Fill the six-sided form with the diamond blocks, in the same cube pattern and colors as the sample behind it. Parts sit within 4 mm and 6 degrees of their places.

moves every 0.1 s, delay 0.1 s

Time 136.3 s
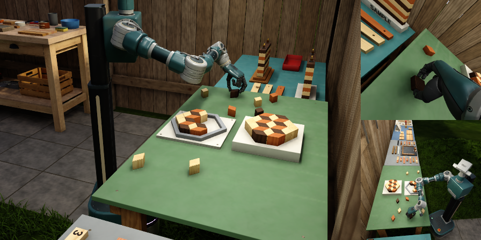C525 R573655682500600500595500467035t515523624i524572625m506573625r490540565l479539560e514608614

Rt500498500i500501500m500495500r500500501
R499499501t500504499i499499499m500500499r500500499
R499496501t501509498i499497499m500499499r500500497l500501498
R499492501t501513497i499494499m500497499l501500497
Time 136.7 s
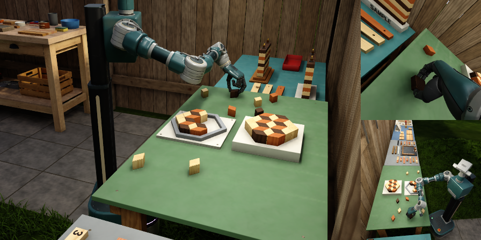C525 R573655682500600500595500467032t515523624i523570625m506570625r490540566l479539559e514608614

R499483501t501511498r500500497l501501497
R498476500500499500500m500495499r500500497l501501498
R494471491500494500500i500493499r500500497l500500498e499484485
R489472479499488500500r500500497l500500498e491483468
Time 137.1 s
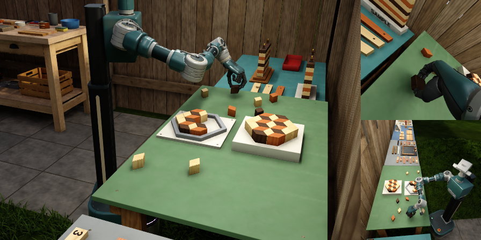C525 R573648682500600501595500468030t515525624i523570625m507570625r490540562l479540555e515606614

R481477459500479499500r500500497l500500498e475483444
R474484445500471500500
R469490437500466500500i499494499r500501498l500501498
R469493437500465500500
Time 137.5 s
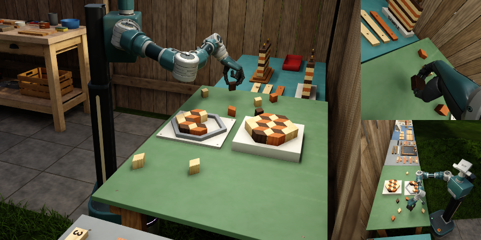C525 R565640664501600500600499500030t515525624i524569626m507570625r490540559l479540553e505599594

R469495437500465500500
R470497438500465501500r500501498l500501499
R471499440500467501500
R473499442500468500500
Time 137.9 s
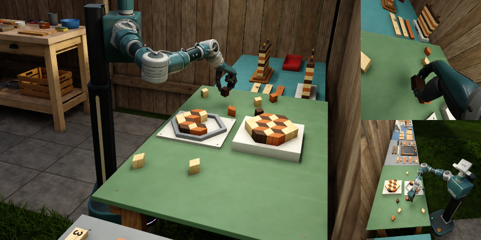C525 R552638638500600500588500547030t515525624i524569626m507570625r490541557l478541551e477593569

R474499443500469500500r499502499
R474499443500469500500
R475501446501471500500
R477505453501474500500
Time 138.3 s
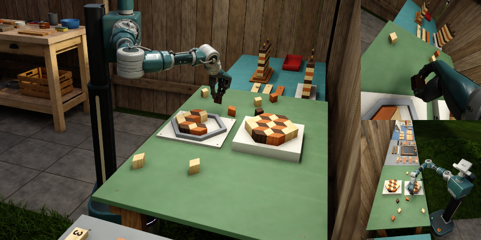C525 R541638615501600500561500580030t515525624i524569626m507570625r490543556l478542551e457587561

R482508465500479501500
R488510477499485501500
R493508487499492500500
hold
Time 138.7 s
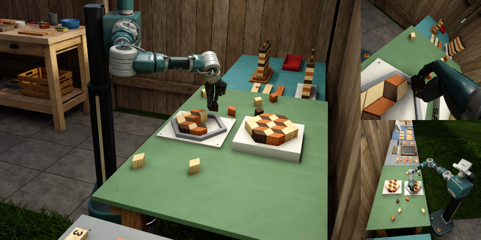C525 R535641601500600500538500593030t515525624i524569626m507570625r490543556l478542551e450585559

R498501499500499500500
hold
hold
hold
